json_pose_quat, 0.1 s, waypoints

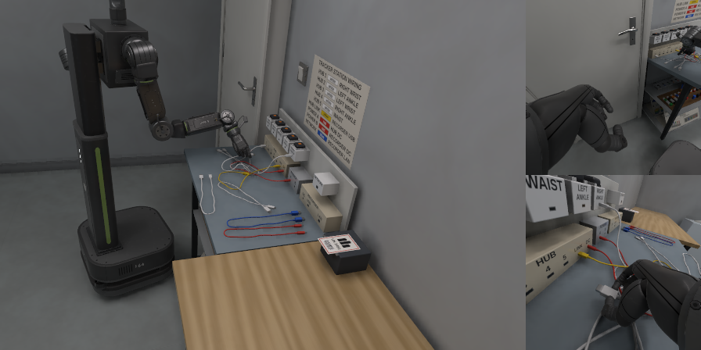R 483 -404 33, 46 -13 -88, -27 -96 0, 5, tips 16 26 91, 15 50 92, 6 38 53, -8 36 47, -18 35 43. L 272 317 180, -14 -51 -85, -97 26 0, 15, tips 14 -20 90, 14 -58 91, 6 -37 62, -8 -34 56, -18 -33 50. Base. Camera -400 -1719 843, 52 70 -49, 83 -54 10
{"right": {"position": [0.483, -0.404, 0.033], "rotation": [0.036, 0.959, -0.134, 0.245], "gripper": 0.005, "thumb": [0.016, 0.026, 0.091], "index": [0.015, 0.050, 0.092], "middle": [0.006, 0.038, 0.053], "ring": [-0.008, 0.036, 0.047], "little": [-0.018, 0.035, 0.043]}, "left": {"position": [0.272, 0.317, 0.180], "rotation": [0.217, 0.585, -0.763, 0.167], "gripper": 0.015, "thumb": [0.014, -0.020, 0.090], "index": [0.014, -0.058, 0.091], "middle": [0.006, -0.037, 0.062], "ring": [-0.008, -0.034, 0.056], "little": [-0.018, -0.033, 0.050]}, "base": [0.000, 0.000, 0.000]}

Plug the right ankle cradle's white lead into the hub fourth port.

{"right": {"position": [0.561, -0.423, 0.015], "rotation": [0.029, 0.962, -0.121, 0.242], "gripper": 0.000, "thumb": [0.018, 0.049, 0.076], "index": [0.020, 0.029, 0.076], "middle": [0.006, 0.037, 0.054], "ring": [-0.008, 0.036, 0.046], "little": [-0.018, 0.034, 0.043]}, "left": {"rotation": [0.218, 0.586, -0.762, 0.168], "gripper": 0.016, "thumb": [0.015, -0.019, 0.091], "index": [0.014, -0.059, 0.091], "middle": [0.006, -0.037, 0.061]}}
